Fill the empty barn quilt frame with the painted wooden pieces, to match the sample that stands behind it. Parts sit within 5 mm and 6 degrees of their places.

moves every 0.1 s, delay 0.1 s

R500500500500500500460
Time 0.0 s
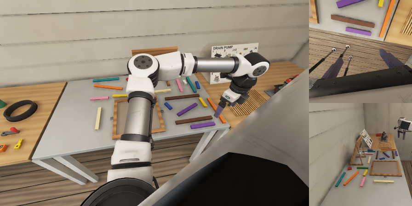C547 R581613343500600501583500556110e492554331

R495499501500497500460
R487498504500494500460
R477495507500489500500
R469493509500484500460
R465491510500482500460
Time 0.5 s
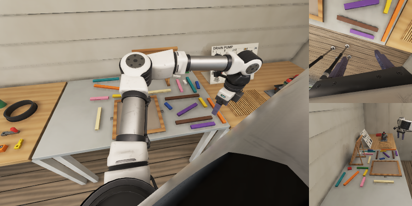C547 R574611345500600501575500566075e486552331

R463490510500481500468
R463490510500481500500
R463491511500481500500
R463491511499481500500
R464491510499482500500e470503492
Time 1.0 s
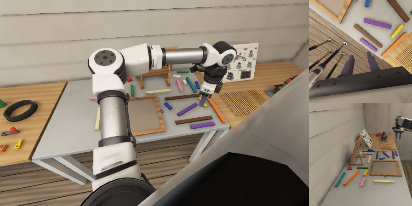C547 R553606351500600501547499588038e468548327

R463491511500482501500e472508493
R463492511500481501500e473503490
R463492510500481500500
R463492510500481500500
R463493511500481500500
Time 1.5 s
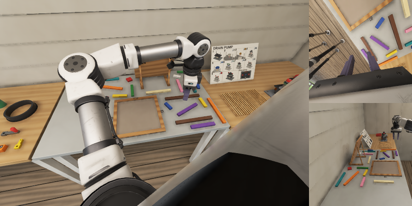C547 R533601356500600501513499599038e452548321

R463493511500482500500
R463493511500482500500
R463493511499481500500
R463493511499481500500
R463494510500481501500
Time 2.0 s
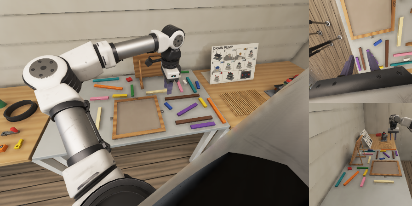C547 R513597362501600500477500597038e439546312

R463494510500482501500
R463494511500482500500
R463494511500481500500
R462494511500481500500
R463495511500482500500
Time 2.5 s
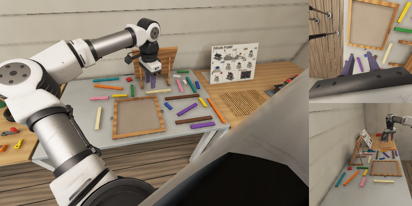C547 R492594368500600500445500583038e431543304

R463495511500481500500
R462495510500481501500
R462495510500481501500
R463494511500481500500
R463495511500482500500
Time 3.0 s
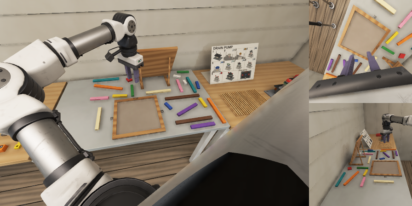C547 R471591374500600500419500558038e426542297

R462495511500482500500
R463495511500481500500
R463495511500481501500
R463496510500481501500
R463495510500481500500
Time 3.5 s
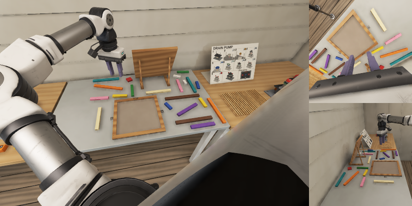C547 R451588380500600500403500526038e424541295

R462495511500482500500
R462496511500482500500
R463497511500481501500
R463498511500481501500
R463498511500482500500
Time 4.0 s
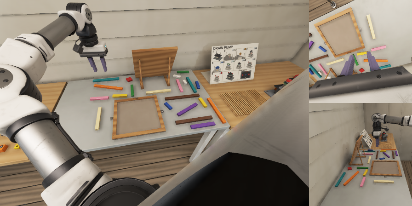C547 R430585386500600500400500490038e425542296

R468500510500484500500
R476502507500488501500
R485502504500493501500
hold
hold
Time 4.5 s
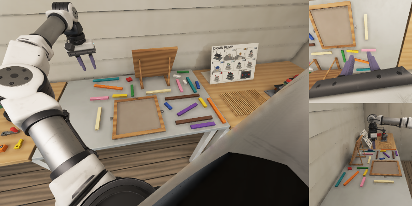C547 R416586389500600500405500468038e428545302

hold
B501498500
R500500501500499500500 B504494500
B507489500
R501501501500500500500 B511483500
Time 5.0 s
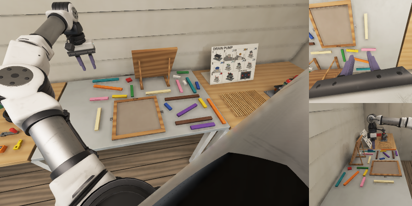C547 R417585390500600500405500467038e428545302

B514477500
B517472500
B519468500
B522465500
B524462500
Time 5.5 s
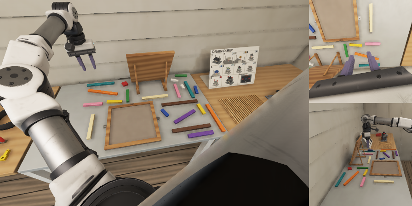C547 R417586389500600500405500468038e427545300

B525460500
B525459500
B525459500
B525459500
B525460500
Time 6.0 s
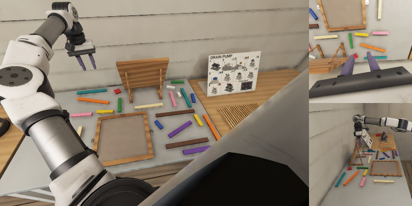C547 R417586389500600500405500468038e427545299

B523462501
B521465501
B519469500
B517473500
B514478500
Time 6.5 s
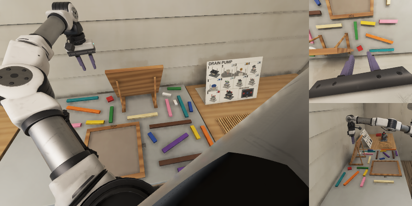C547 R417586389500600500405500468038e427545300

B511483500
B507489500
B503494500
hold
hold
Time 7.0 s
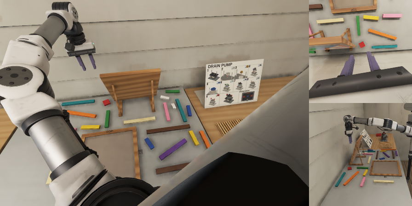C547 R417586389500600500405500468038e428545302

hold
hold
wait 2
R501499499
R504494496500503500500
R508487492500506500500
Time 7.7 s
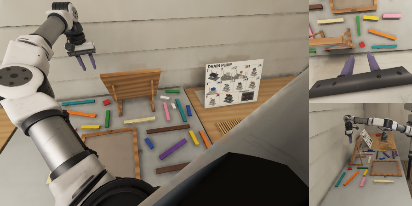C547 R417585389500600500405500468038e428545302

R514481485500508500500
R521479478500511500500
R529486471500514500500
R537497466500516500500e481495469
R540509465500516499500e479506473
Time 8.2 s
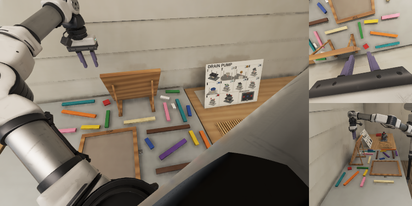C547 R426577380499600500401499485038e424538292

R540517468500516499500e482509477
R540522470500516499500
R541524470499516499500
R541524471499516500500
R542525472500516500500
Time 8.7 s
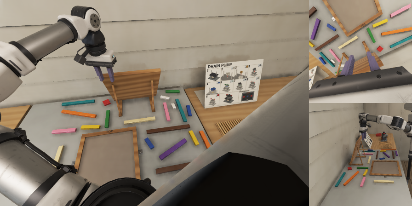C547 R448586362500600501401499516038e415541279

R542525472500516499500
R541524472499516499500
R541524472499516499500
R541525472500516499500
R541525472500516499500
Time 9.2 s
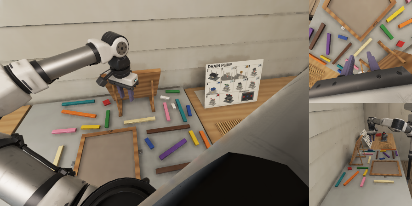C547 R471600347500600500411500545038e413545278

R540525471500516500500
R539526471500516500500
R538526471500516499500
R538527471500516499500
R537528471499515500500
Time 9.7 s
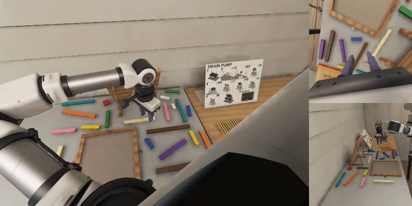C547 R493614331500600501428499570038e415549286

R536528471499515500500
R536529471500516499500e519513532
R535530470500516499500e523515534
R535530470500515500500e528513537
R536529470500515500500e535513539
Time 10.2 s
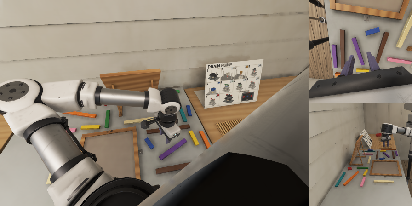C547 R513630315500600500452500588038e425554303

R536528471500515499500e540516538
R532525474500514499500e540516533
R527520478500512500500e538514528
R521515483500509500500
R515510488500506500500
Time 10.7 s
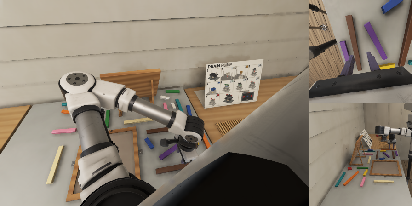C547 R530645300500600500477500597038e446562322

R508505494
hold
hold
R500500500
R500501500
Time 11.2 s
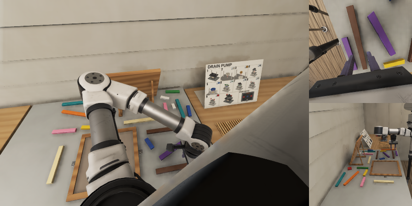C547 R535648297500600500482500598038e453565326

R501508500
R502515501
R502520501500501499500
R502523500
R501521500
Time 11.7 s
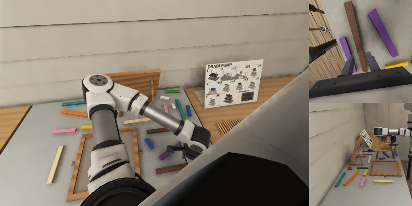C547 R535654297500600500483500598038e454568327

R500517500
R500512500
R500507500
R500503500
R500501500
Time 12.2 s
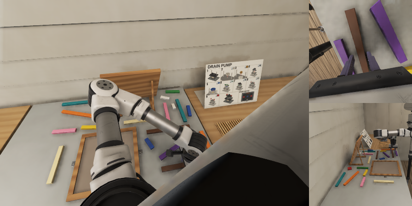C547 R535662297501600500483500599038e456574328

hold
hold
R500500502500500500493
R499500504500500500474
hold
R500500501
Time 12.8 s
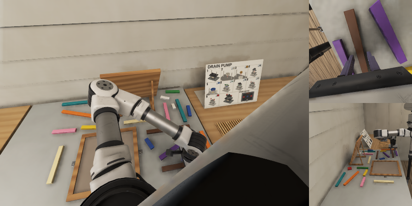C547 R535662298501600500483500599033e455574328

hold
R500498500
R500491500
R498483501500501500500
R491476507500505501500
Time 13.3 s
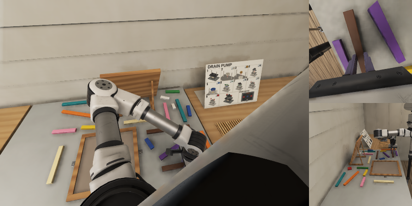C547 R535661298501600501483500599021e455572327

R482473515500510501500
R470474521499515500500
R460478523499518500500
R452484522500519500500
R449489520501519500500
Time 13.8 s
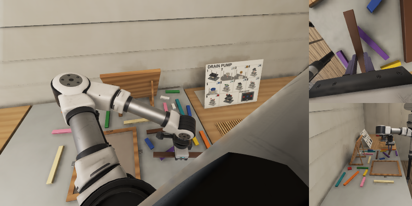C547 R523647307500600500504500600021e438560316

R447494517501519500500
R446497513500519501500
R445498510500519501500
R444499507500519500500
R444501503500520500500
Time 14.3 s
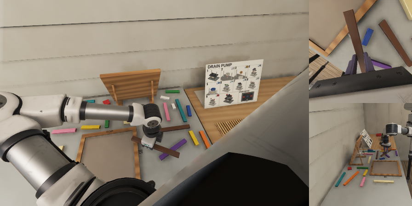C547 R493644315501600500539500592021e414553287

R444502501500520501500
R444502499500520501500
R444502496500519501500
R445503494501519501500
R445504493501520500500
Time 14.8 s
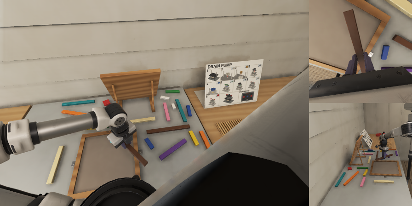C547 R462645315501600499570500572021e404552256

R445505491500520500500
R445506489500519501500
R446507488500519501500
R448508487500519501500
R453509488500517501500
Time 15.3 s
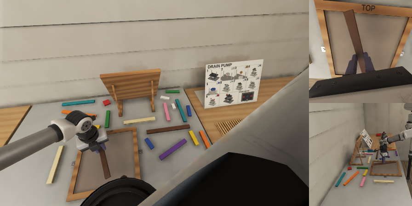C547 R432648309501600500591500542021e404553232

R460508490500515500500
R470506493500511500500
R479505495500508501500
R489503498
R496501500
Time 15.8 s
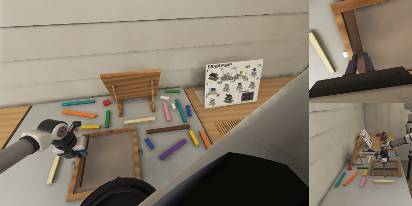C547 R413652304500600500598500518021e405556223

hold
hold
R499506499
R498512497
R498516498
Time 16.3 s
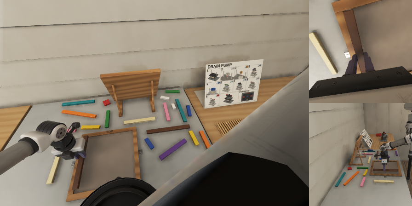C547 R411654304500600500598500518021e404557223

R499516499
R498512497
R495506494
R495503495
R497502497500500500510
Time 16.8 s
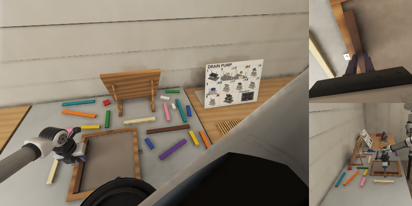C547 R410660302500600500598500518021e404561222

R499502499500500500509
hold
hold
hold
hold
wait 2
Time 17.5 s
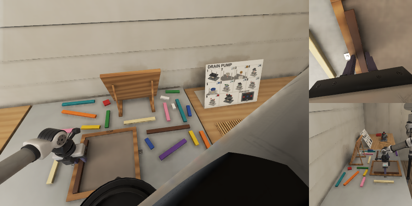C547 R409660301500600500598500517030e404561222

R500492500
R499483501500499500508e503494496
R497477507500494500500
R493475515500489500500
R489480526500485500500
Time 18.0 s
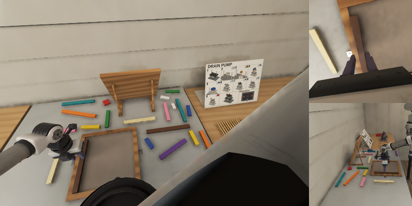C547 R408652304500600500597500523037e405558221

R486487534500483499500
R484493539500482499500
R483497539499482500500
R484499540500483500500
R484500540500483500500
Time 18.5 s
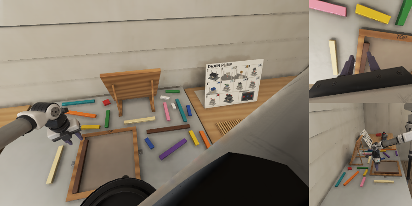C547 R400647323501600499585500553038e402558236

R484501539500482500500
R484501539500482501500
R484501539500483501500
R483502540500483500500
R483503540500482500500
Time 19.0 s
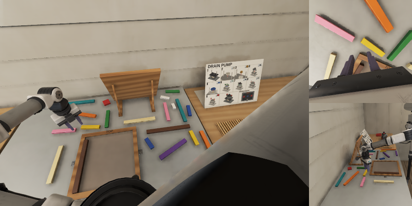C547 R391647345501600499562500578038e401563257

R484504539500482501500
R484504539501483501500
R484505539501483501500
R484506537500484501500
R485507534500485500500
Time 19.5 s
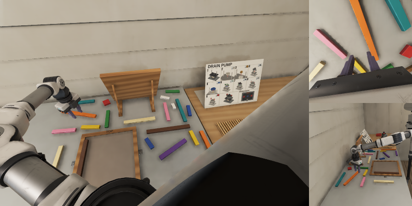C547 R382649366501600500533500594038e407570280

R489507526500488500500
R492507517500492501500
R495504508500496501500
R498501503
hold
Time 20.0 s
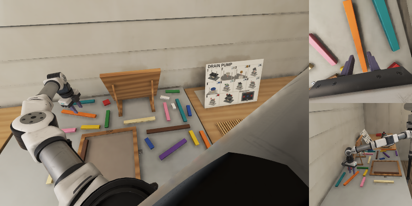C547 R378652376501600499517500599038e416578297

hold
R500509499
R501518498
R501520498500501500500
R500517500
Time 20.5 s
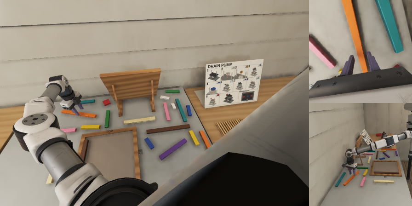C547 R378657376501600500518500598038e416580297

R500512500
R500507500
R499503500
hold
hold
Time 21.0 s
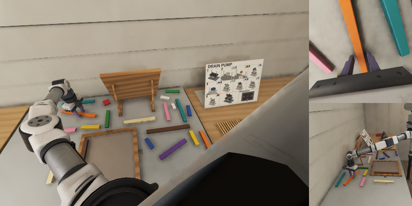C547 R378661376500600500518500598038e417583298

R501500500500500500474
hold
hold
hold
hold
hold
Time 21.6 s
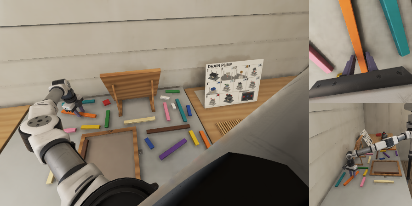C547 R378661376500600500518500598024e417583297

R500499500
R500492500
R500483499
R504474494500498500500
R510469487500496500500
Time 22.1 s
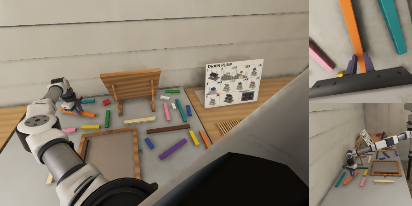C547 R378658376500600500518500598021e416581296

R518473475500495500500
R526481464500495500500
R531489457500494500500e482468450
R533494455500494499500
R533498455500494499500
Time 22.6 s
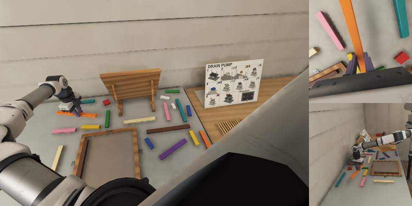C547 R389646361499600500509500600021e406565275

R533500456499494499500
R533500456499494499500
R532501456500494499500
R532502456500494499500
R532503456499494499500
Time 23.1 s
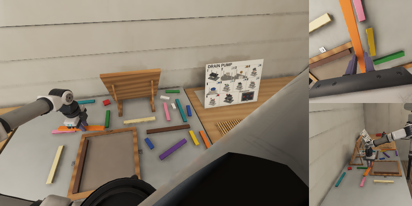C547 R407646337500600501498499600021e403554253

R532504456499494500500e500499464
R532504457500494500500e500504462
R528505462500495499500
R524506468500496499500
R518507476500496500500
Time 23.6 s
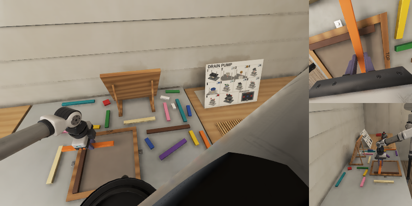C547 R424648314500600501487500599021e404552235

R512506483
R506504491499499500500
hold
R501500500
hold
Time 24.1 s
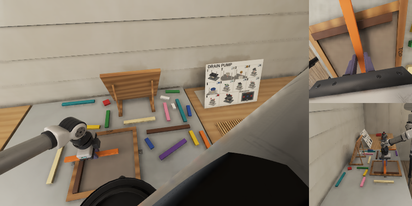C547 R430651306500600500483500598021e405551230

B499500500
B491499500
B477496500
B462494500
B451492501
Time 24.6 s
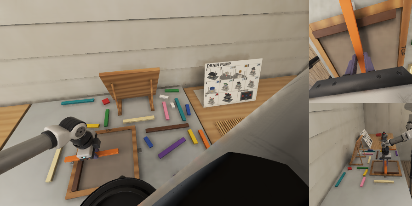C547 R430651306500600500483501599021e405550230

B447491501
B450491501
B458493500
B470495500
B486498500
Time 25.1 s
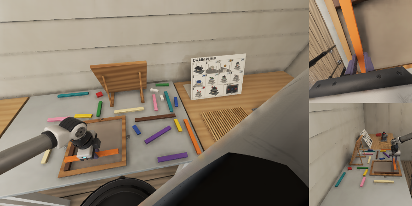C547 R429651306500600500483500599021e404551231

hold
hold
hold
hold
hold
